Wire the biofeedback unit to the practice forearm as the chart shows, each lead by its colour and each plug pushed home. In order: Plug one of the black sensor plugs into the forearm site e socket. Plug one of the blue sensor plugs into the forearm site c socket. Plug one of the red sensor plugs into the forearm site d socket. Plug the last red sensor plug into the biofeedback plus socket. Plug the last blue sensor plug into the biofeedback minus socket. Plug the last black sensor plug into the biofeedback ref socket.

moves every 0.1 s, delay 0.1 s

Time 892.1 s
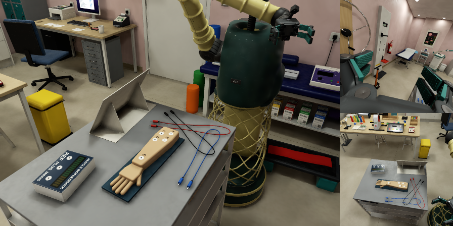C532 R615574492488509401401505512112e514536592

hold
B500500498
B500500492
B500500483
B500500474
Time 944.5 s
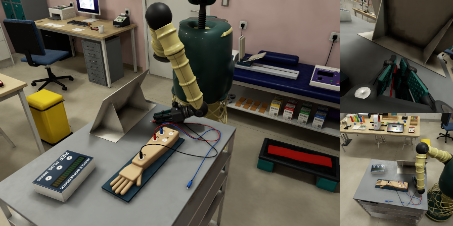C532 R483693539407534516517500599011e488564542

R498490498
R495477493499499498500
R487465483499499494500e466468528
R478459473498499489500e447465537
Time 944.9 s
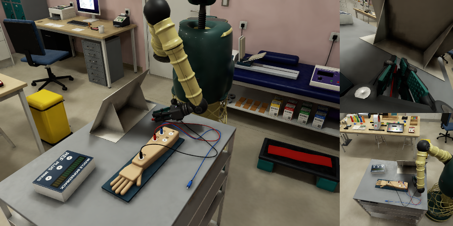C532 R481684535409538515516500599011e482556549

R470462464498498485500e437468541
R467468459497497483500e435478540
R467473456497497483500e435489537
R466477453496497482500e437498534
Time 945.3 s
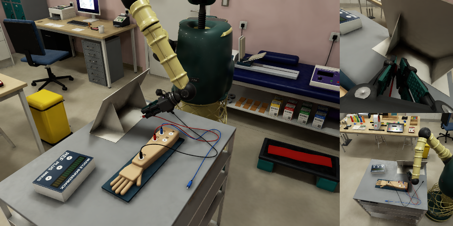C532 R467670518421560511514500599011e453546566

R465481451496497482500e441505529
R466483450496497482500e445512524
R467485450496497482500e449517519
R467486449497497481500e454521514
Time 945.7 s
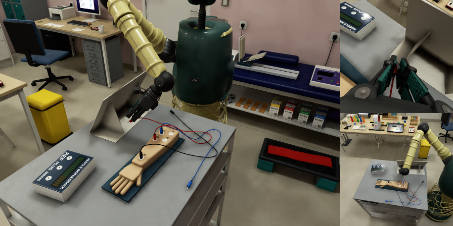C532 R452662497440580505511501599011e429550577

R467488448497497481500e459525509
R468489447496498482500e464529504
R469490448496498482500e469531499
R469490448496498481500e473533495
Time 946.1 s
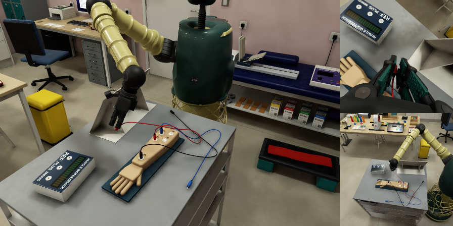C532 R438657475465594501508502600011e413562578

R468491447496497481500e478535490
R466493448496498481500e483537485
R463495450496498481500e487538482
R460498454496498482500e490541479
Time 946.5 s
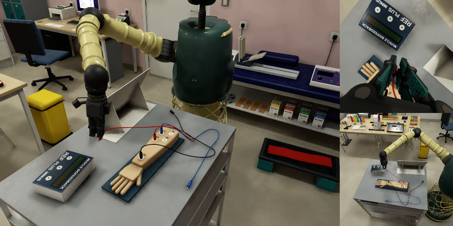C532 R423653453493600496506504600011e406578572

R455503461496498482500e491543479
R449509470497499482500e492545481
R446517483497499482500e489546486
R448524495497499484500e487544491
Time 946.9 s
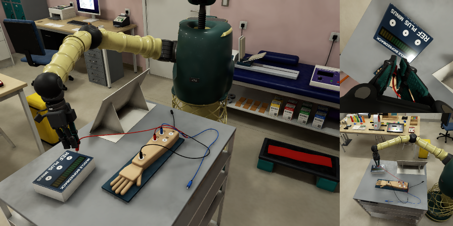C532 R401656440520598492506507600011e402597564

R458527502498499488500
R471526504499500492500
R485520503499500496500
R493514502
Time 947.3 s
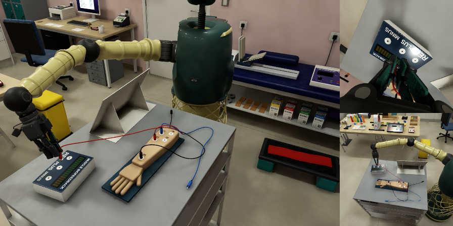C532 R387667441534594490506508599011e399609563

R498507501
R500503500
hold
hold
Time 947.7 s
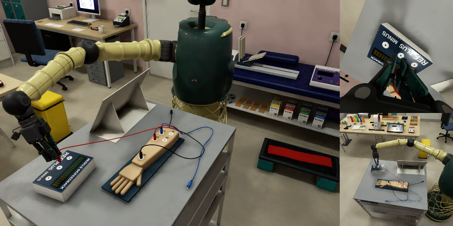C532 R386669441534594490506509599011e398610563

hold
hold
hold
R502499500
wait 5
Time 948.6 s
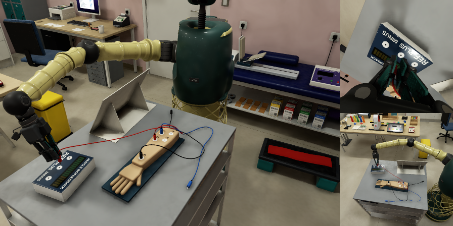C532 R386669441534594490506508599011e398610563

hold
R500500501
R498501502501500500500
R497502502502500500500
R497503501502500500500
R497504501502500500500
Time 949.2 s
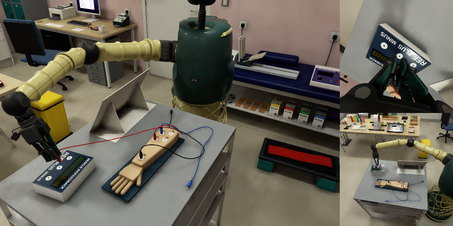C532 R385670442534594492506506600011e399611562

R496504502502500500500
R497504502503500500500
R497504502503500500500
R498504501502500500500
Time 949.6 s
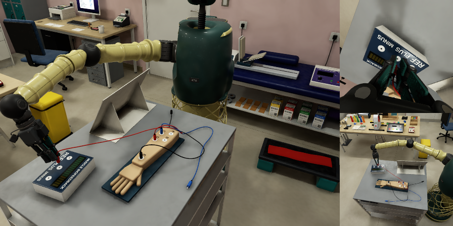C532 R383672443534594496506503600011e401613560

R499504501502500500500
R499504500
R500505500
R501505500
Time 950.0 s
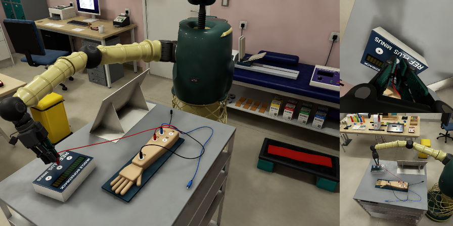C532 R383674443534594497506501600011e402614558

R501504500
R501504500
R501505500
R500505500
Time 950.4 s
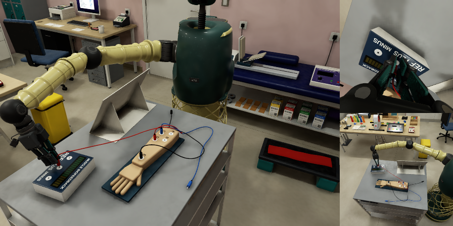C532 R383676443534594497506501600011e401615558

R501505500
R501506500
R501506500
R501506500
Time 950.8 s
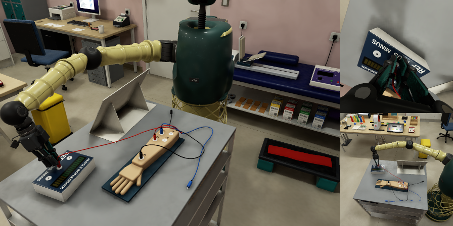C532 R383678443534594497506501600011e401616558

R501508500
R501510500
R501511500
hold
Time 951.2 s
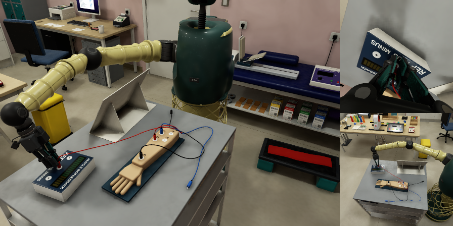C532 R382679443535594497506501600011e401617558

R501508500
hold
hold
R501504500501500501514
R502500500501500501515
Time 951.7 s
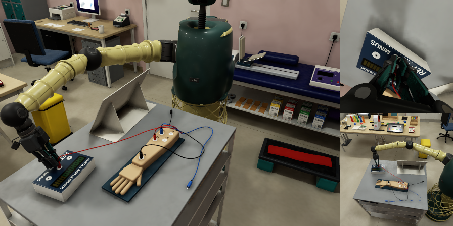C532 R382680443535594497506501600016e401617558

hold
R502494501
R501485501
R502475499500500501500
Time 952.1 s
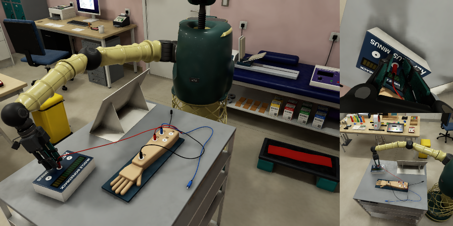C532 R383677443534594497506501600026e401615558

R514466492500500503500e509484494
R529464484501499507500e518480490
R542471479501499516500e522469488
R550483478501498523500e526464490
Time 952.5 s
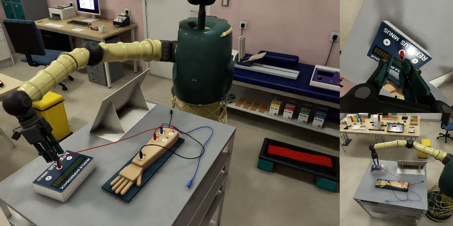C532 R393664437523597498505501600027e408606555

R553490480501497527500
R553494481501496528500
R555496482500495528500
R557498485499494527500e546472481
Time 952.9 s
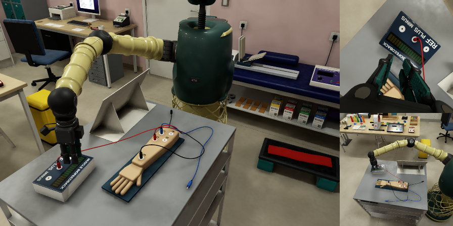C532 R416661428482598499499500600027e424590549

R560500487499493527500e549477482
R561502489498492526500
R562505491497490525500
R563505494497489524500e556482487
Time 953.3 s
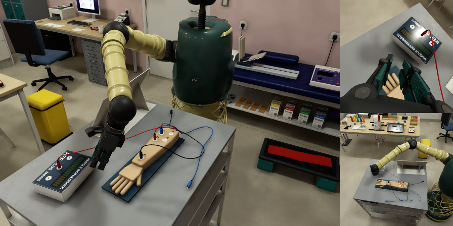C532 R442662423447584492486501599027e447580541

R563507498496488522500e554485489
R563509500495486520500e552486493
R563510503495484518500e551486496
R562510506494483516500e549486498
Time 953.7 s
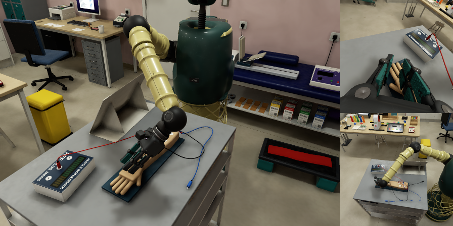C532 R469665423427563473466500594026e470574538

R562512510493482514500e546486501
R561514512493480513500e543487503
R560516515494478510500e539488505
R558517518494476508500e534488507
